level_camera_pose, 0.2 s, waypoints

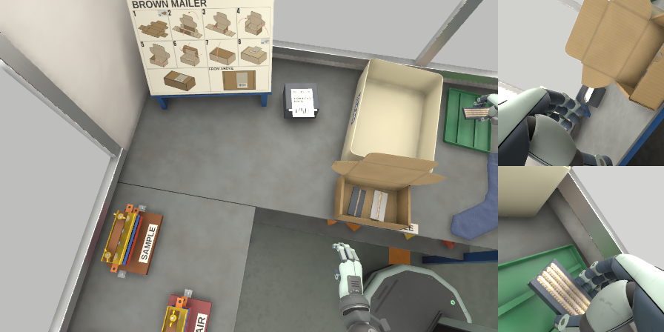R 813 941 530, -3 100 3, -3 -3 100, 40, tips 12 13 104, 17 65 105, 3 65 106, -10 65 102. L 235 825 25, -17 88 45, -18 42 -89, 56, tips 12 -5 104, 18 -74 105, 3 -73 105, -10 -74 102. Base. Camera 1827, 0 94 33, 100 0 0
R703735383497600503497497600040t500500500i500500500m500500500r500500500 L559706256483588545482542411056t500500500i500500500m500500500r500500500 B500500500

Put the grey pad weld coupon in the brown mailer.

R701734377497600502480497598025t500522495i501487497m500492498r500498500
